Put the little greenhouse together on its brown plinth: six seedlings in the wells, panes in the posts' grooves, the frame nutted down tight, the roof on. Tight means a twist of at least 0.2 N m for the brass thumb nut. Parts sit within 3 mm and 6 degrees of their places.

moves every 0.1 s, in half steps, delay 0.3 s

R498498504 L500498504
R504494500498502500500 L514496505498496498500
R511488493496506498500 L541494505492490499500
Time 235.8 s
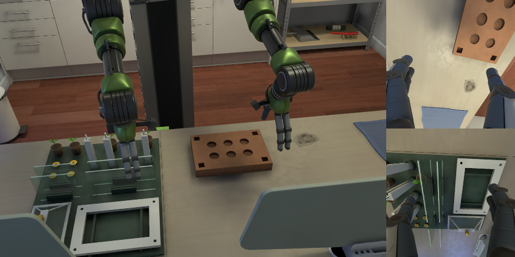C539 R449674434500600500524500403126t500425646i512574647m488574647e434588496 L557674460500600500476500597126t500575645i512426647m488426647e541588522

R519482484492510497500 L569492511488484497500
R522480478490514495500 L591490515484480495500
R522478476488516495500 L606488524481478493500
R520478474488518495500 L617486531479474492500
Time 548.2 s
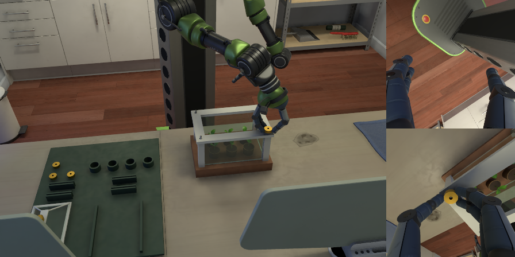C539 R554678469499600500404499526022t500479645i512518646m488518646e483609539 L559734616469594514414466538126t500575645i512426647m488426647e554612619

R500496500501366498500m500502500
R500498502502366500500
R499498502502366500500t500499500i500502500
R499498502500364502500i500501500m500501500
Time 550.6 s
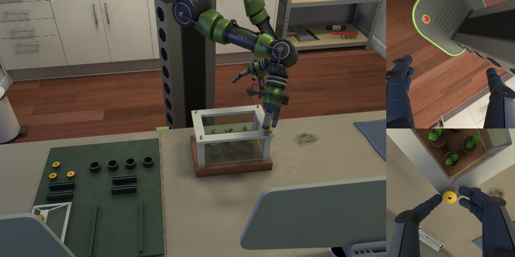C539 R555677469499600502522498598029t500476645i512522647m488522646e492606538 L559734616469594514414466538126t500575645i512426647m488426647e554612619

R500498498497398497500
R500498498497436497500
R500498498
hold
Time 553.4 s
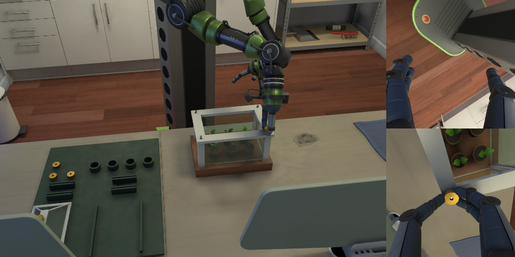C539 R555679469501600501528499596015t500483645i512515646m488516646e494606537 L559734616469594514414466538126t500575645i512426647m488426647e554612619

R498496500500634502500
R498496500502634501500
R498496500502634500500
R499496502502634500500
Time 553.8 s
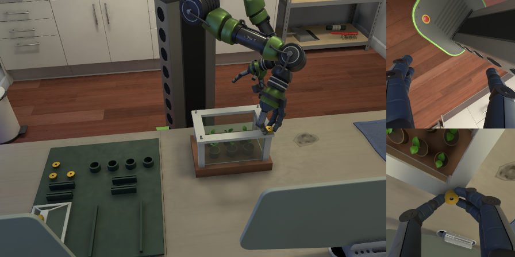C539 R555679469501600500588499548015t500483645i512515646m488515646e505598527 L560734616469594514414466538126t500575645i512426647m488426647e554612619

R497496503502634500500
R497496503504634499500
R497496503504636499500
R499496502504636499500
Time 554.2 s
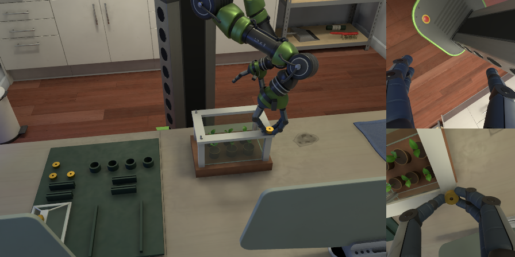C539 R555679469501600498596499472015t500483645i512515646m488515646e512590517 L560734616469594514414466538126t500575645i512426647m488426647e554612619

R499496502503636497500
R499496502503634497500
R499496502501634496500
R499496502501636496500
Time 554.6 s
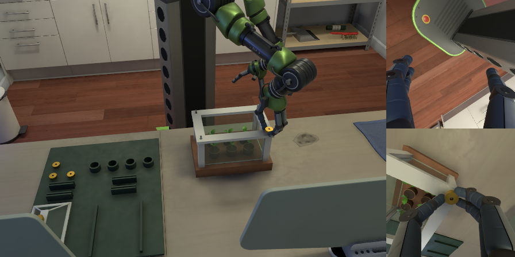C539 R555679469499600499547499412015t500483645i512515646m488515646e508589512 L560734616469594514414466538126t500575645i512426647m488426647e554612619

R499496502501636496500
R500496502501636496500
R500496502501636496500
R500496502501636496500
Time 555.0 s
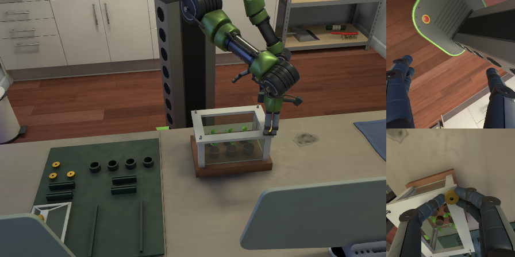C539 R554679468499600499471498404015t500483645i512515646m488515646e497598518 L559734616469594514414466538126t500575645i512426647m488426647e554612619

R499496502499636496500
R499496502499634496500
R500496502497634497500
R500496502497630497500
